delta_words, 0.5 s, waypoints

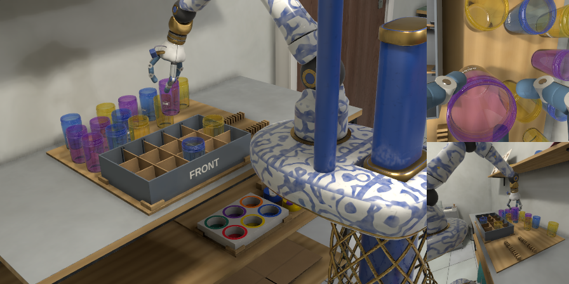R -196 588 1700, -35 94 7, -31 -18 93, 61, tips 0 -43 146, 25 14 144, -36 25 147. Base. Camera 803, -2 43 90, 100 5 0

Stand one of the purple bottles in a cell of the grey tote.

R right 81 up 31 near 45 cw 6 tipright 1 close 15t500510498i500500500m510486497 B500500500
